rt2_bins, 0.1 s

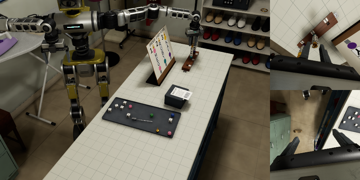R 357 -69 332, 0 0 -100, 0 100 0, 110. L -33 781 153, 0 0 -100, 9 -100 0, 30. Base. Camera 1580 311 1113, -77 2 -64, 6 100 -4

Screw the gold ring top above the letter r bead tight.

0 128 128 128 128 128 128 0 128 128 128 128 128 170 185 128 128 128
